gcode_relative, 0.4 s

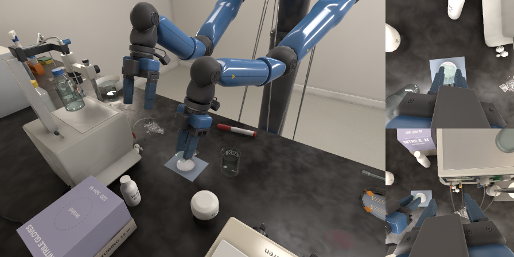R 782 -138 170, 43 6 -90, 15 -99 0, 68. L 780 20 58, 37 -11 -92, -27 -96 0, 27. Camera 1088 324 461, -60 -52 -60, -61 79 -7

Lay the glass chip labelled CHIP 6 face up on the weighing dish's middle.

T2 G91 G1 X1.1 Y0.1 Z-5.0 A0.0 B0.0 C0.0 S24.4
